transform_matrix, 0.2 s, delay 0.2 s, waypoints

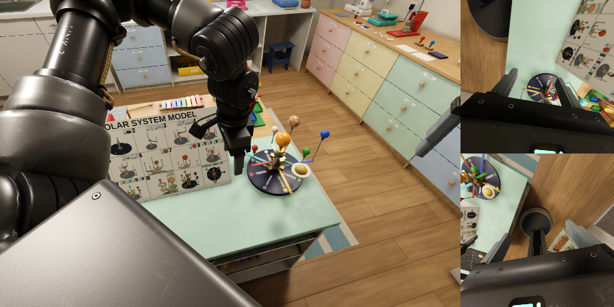R 441 -120 471, 0 0 -100, 0 -100 0, 110. L 399 247 277, 0 0 -100, 59 80 0, 77. Base. Head 36 48. Camera 113 47 682, 54 39 -74, 59 -81 0
right matrix: 1.000 0.000 0.000 0.441 0.000 -1.000 0.000 -0.120 0.000 0.000 -1.000 0.471; gripper: 0.110
left matrix: -0.805 0.594 0.003 0.399 0.594 0.805 -0.003 0.247 -0.005 -0.001 -1.000 0.277; gripper: 0.077
base: 0.000 0.000 0.000
head: 0.629 0.839

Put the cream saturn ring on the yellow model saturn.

right matrix: 1.000 0.000 0.001 0.441 0.000 -1.000 0.000 -0.120 0.001 0.000 -1.000 0.471
left matrix: -0.805 0.594 -0.002 0.399 0.594 0.805 -0.002 0.248 0.000 -0.003 -1.000 0.276
